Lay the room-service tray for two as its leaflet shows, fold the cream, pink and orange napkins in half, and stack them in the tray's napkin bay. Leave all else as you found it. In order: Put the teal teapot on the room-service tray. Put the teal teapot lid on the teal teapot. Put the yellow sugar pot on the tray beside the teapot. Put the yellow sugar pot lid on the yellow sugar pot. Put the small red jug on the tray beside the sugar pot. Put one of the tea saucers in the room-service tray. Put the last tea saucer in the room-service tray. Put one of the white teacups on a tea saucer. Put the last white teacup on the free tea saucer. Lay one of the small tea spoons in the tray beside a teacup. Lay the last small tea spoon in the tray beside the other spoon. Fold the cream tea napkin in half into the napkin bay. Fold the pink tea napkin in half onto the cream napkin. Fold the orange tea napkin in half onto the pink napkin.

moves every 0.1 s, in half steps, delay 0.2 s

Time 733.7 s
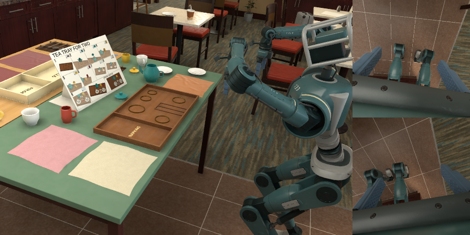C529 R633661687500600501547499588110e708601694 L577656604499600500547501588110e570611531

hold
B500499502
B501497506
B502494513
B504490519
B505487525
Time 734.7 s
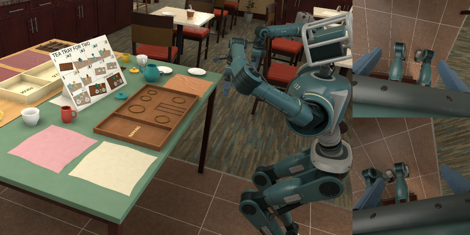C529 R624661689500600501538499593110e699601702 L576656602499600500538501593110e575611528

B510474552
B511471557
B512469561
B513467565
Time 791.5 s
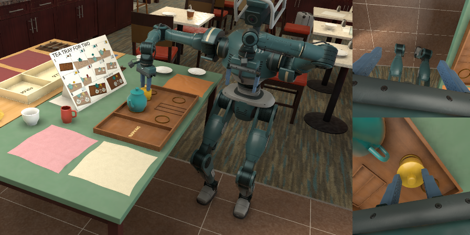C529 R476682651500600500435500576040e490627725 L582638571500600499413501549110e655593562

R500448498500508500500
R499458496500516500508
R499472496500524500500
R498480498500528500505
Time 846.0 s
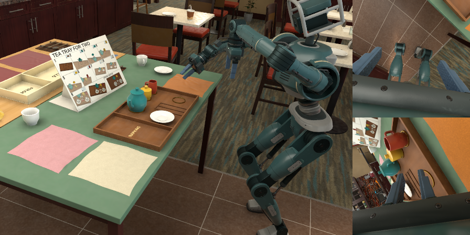C529 R526674686430556456548583530027e620638760 L576638612500600499495501600110e607593546

R514500593500518500500
R514500595500516500500
R514500593500516500500
R514500593500516500500
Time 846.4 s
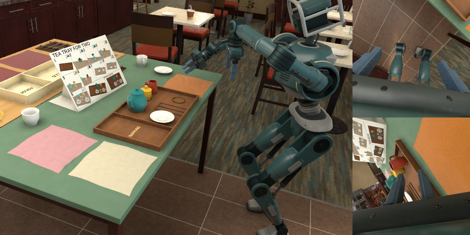C529 R529674707425556466551583523027e632635767 L576638612500600499495501600110e607593546

R514500595500516500500
R508502595500516500500
R502506594500516500500
R492512590
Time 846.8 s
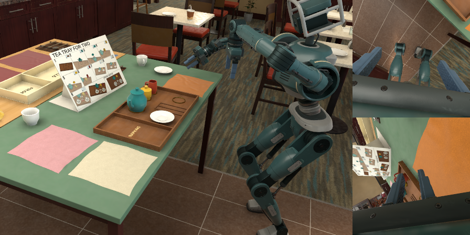C529 R532674725421556474553583518027e641633770 L576638612500600499495501600110e607593546

R483516586
R475520585
R469522584
R463528574
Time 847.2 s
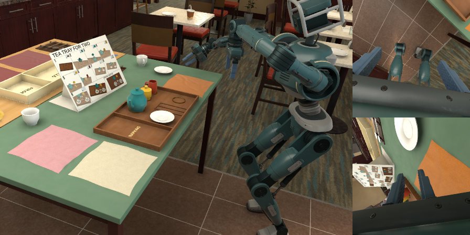C529 R528677747420556479555583514027e644632771 L576638612500600499495501600110e607593546

R459536561
R456540534e453522482
R460540508e455522481
R468530496e462516484
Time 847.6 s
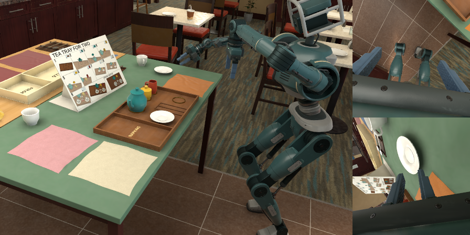C529 R519685760420557478555582514027e636637768 L576638612500600499495501600110e607593546

R480522496
R490508498
hold
hold
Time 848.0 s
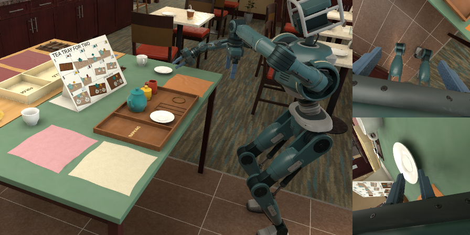C529 R514690760420557479555582515027e630639765 L576638612500600499495501600110e607593546

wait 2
R496502499
R492506498
R488512498
R486514497
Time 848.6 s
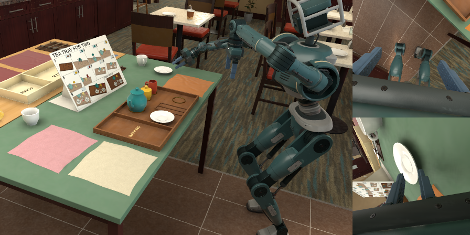C529 R514690759420557479555582515027e630639765 L576638612500600499495501600110e607593546

R486514497
R486514497
R488512498
R490508498
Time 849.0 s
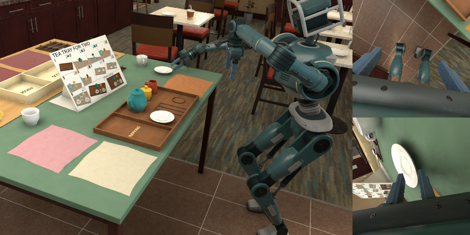C529 R511693759420557479555582515027e627642763 L576638612500600499495501600110e607593546

hold
hold
hold
R498500500
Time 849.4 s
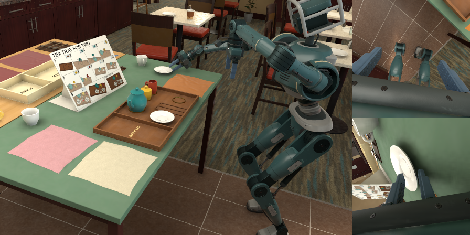C529 R509694758420557479555582515027e625643762 L576638612500600499495501600110e607593546

R496502499
R492502498
R492502498
R494502499
R496502499
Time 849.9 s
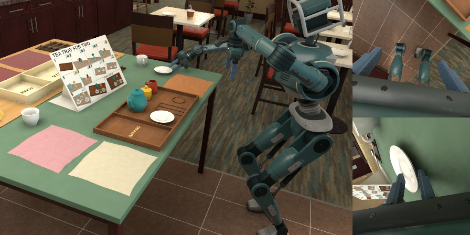C529 R508695758420557479555582515027e623644761 L576638612500600499495501600110e607593546

R496502497
R496502497500500500503
R496504497500500500503
R496506499
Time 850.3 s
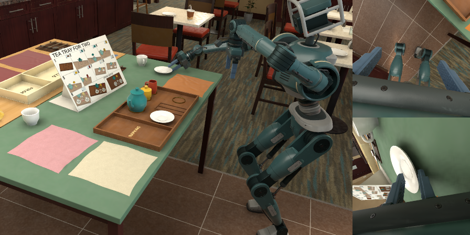C529 R507695758420556479554583515029e623644761 L576638612500600499495501600110e607593546

R500502500
hold
hold
hold
